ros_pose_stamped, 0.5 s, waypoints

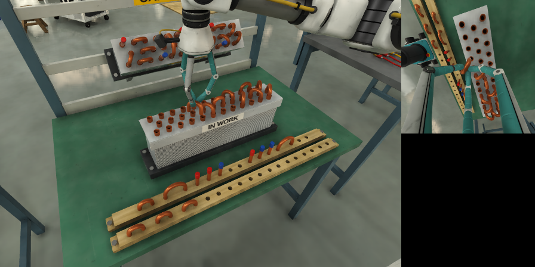R 549 -102 238, -1 0 -100, 69 -72 0, 9, tips 0 -19 199, 6 4 199, -6 4 199. Base. Camera 85 134 620, 62 -34 -70, -46 -89 2
pose: {position: {x: 0.5490, y: -0.1022, z: 0.2384}, orientation: {x: -0.927, y: -0.375, z: 0.003, w: 0.001}}
gripper: {position: 0.0089}
thumb: {thumb_x: 0.0000, thumb_y: -0.0190, thumb_z: 0.1991}
index: {index_x: 0.0056, index_y: 0.0037, index_z: 0.1989}
middle: {middle_x: -0.0058, middle_y: 0.0036, middle_z: 0.1995}
base: {forward: 0.0000, left: 0.0000, turn_left: 0.000}

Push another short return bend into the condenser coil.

pose: {position: {x: 0.6152, y: -0.1138, z: 0.2101}, orientation: {x: -0.966, y: -0.258, z: 0.001, w: -0.002}}
gripper: {position: 0.0000}
thumb: {thumb_x: 0.0000, thumb_y: -0.0169, thumb_z: 0.1985}
index: {index_x: 0.0041, index_y: 0.0025, index_z: 0.1981}
middle: {middle_x: -0.0038, middle_y: 0.0016, middle_z: 0.1987}
